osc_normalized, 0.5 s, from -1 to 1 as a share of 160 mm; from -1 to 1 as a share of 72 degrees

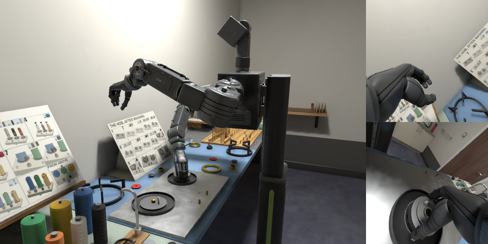R 291 108 38, 1 2 -100, -58 81 1, 75, tips 13 -6 104, 18 81 106, 3 82 106, -11 79 102, -23 78 90. L 440 381 399, 34 -9 -94, -91 24 -35, 22, tips 13 -22 104, 20 -56 105, 5 -56 105, -8 -34 55, -18 -33 50. Base. Camera -147 1241 555, 35 -91 -21, -93 -36 0

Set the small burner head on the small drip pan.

[0.000, 0.003, -0.019, 0.000, 0.000, 0.000, -0.50, 0.001, -0.010, 0.000, 0.000, 0.000, 0.000, 0.000, 0.000, 0.000, 0.000, 0.000, 0.000, 0.000, 0.000, 0.000, 0.000, 0.000, 0.000, 0.000, 0.000, 0.000, 0.47, 0.000, 0.000, 0.000, 0.000, 0.000, 0.000, 0.000, 0.000, 0.000, 0.000, 0.000, 0.000, 0.000, 0.000, 0.000, 0.000, 0.000, 0.000]
